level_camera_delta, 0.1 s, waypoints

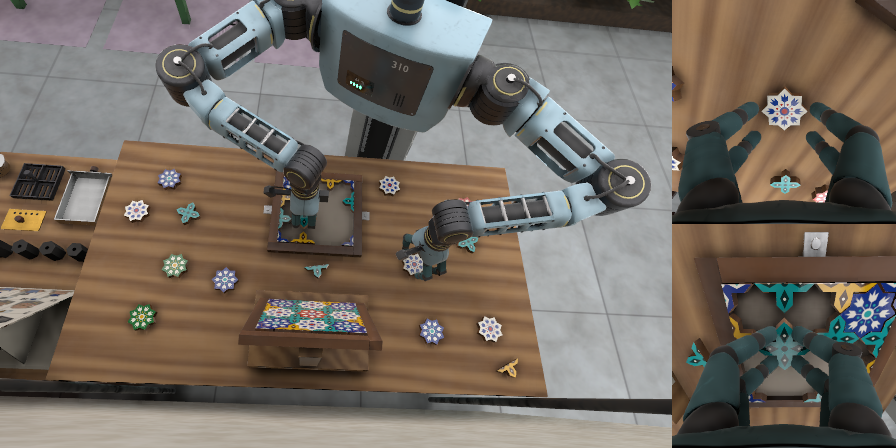R -10 851 412, 0 100 0, 3 0 100, 12, tips 19 -14 130, 19 15 130, -19 15 130, -19 -13 131. L 271 848 303, 0 100 0, -38 0 92, 52, tips 19 35 131, 19 -34 131, -19 -35 131, -19 34 131. Base. Camera 897, 7 91 42, 100 -8 0

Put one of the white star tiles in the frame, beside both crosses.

R500506500500500500488t500509497i500486495m500484494r500516493 L500520500500500500501t500500500i500499500m500500500r500500500 B500500500
